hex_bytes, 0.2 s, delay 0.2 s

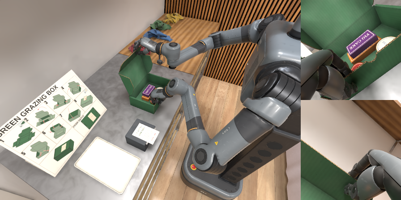R -84 479 801, -66 67 34, -59 -75 31, 0, tips 16 37 123, 24 51 125, 6 52 124, -13 53 121. L 42 707 609, -1 100 -1, 88 1 -47, 0, tips 17 -40 123, 24 -53 124, 6 -53 124, -14 -42 56. Base. Camera 1555, 0 75 67, 100 1 0

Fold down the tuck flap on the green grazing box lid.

7FE74580265F8087FEFFF800800800800800800800800800800800800800800800800800800FFD800800800800800800800800800800800800800800800
